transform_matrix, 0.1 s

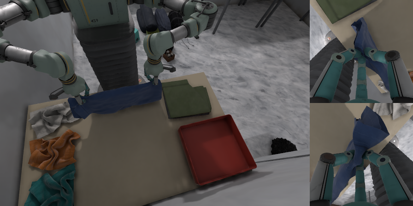R 463 -175 232, 0 0 -100, -100 1 0, 5, tips 0 -18 145, 7 1 147, -6 -1 147. L 449 180 233, 1 0 -100, 100 0 1, 1, tips 0 15 145, 5 -3 146, -4 -1 147. Base. Camera 885 30 897, -41 16 -90, 28 96 5
right matrix: -0.012 -1.000 0.003 0.463 -1.000 0.012 -0.002 -0.175 0.002 -0.003 -1.000 0.232; gripper: 0.005; thumb: 0.000 -0.018 0.145; index: 0.007 0.001 0.147; middle: -0.006 -0.001 0.147
left matrix: 0.002 1.000 0.010 0.449 1.000 -0.002 0.000 0.180 0.000 0.010 -1.000 0.233; gripper: 0.001; thumb: 0.000 0.015 0.145; index: 0.005 -0.003 0.146; middle: -0.004 -0.001 0.147
base: 0.000 0.000 0.000

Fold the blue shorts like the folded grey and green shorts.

right matrix: -0.019 -1.000 0.003 0.475 -1.000 0.019 -0.006 -0.178 0.006 -0.004 -1.000 0.223; gripper: 0.028; thumb: 0.000 0.003 0.133; index: -0.026 -0.014 0.117; middle: 0.029 -0.016 0.116
left matrix: -0.004 1.000 0.008 0.459 1.000 0.004 0.006 0.182 0.006 0.008 -1.000 0.223; gripper: 0.030; thumb: 0.000 -0.009 0.130; index: -0.024 0.014 0.119; middle: 0.029 0.016 0.116
